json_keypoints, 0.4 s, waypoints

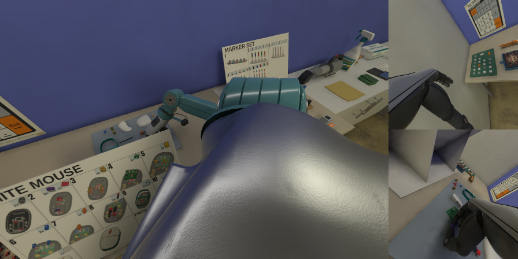R 372 -378 828, 0 0 -100, 67 75 0, 5, tips 17 31 107, 18 58 108, 6 43 74. L 399 459 1183, 0 0 -100, -100 0 0, 96, tips 15 12 123, 21 -106 124, 4 -106 125. Base. Head -69 51. Camera 82 -71 1398, 23 -59 -78, -93 -36 0
{"right": {"points": [372.3, -378.0, 947.8, 364.0, -387.6, 827.8, 380.4, -369.2, 827.7], "thumb": [17.2, 30.9, 106.8], "index": [18.2, 58.1, 108.3], "middle": [6.0, 43.0, 74.4]}, "left": {"points": [399.4, 458.9, 1303.3, 341.3, 458.9, 1183.3, 457.3, 459.0, 1183.2], "thumb": [15.1, 12.0, 123.1], "index": [21.2, -105.7, 124.2], "middle": [4.1, -106.2, 125.3]}, "base": [0.0, 0.0, 0.000], "head": [-1.203, 0.891]}

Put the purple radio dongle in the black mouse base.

{"right": {"points": [372.3, -378.1, 947.6, 365.5, -386.0, 827.7, 378.8, -371.0, 827.6], "thumb": [17.8, 37.9, 103.7], "index": [18.7, 53.2, 105.2], "middle": [6.0, 43.1, 69.8]}, "left": {"points": [399.4, 458.9, 1303.4, 341.3, 458.8, 1183.4, 457.3, 458.9, 1183.3]}, "base": [0.0, 0.1, 0.000]}
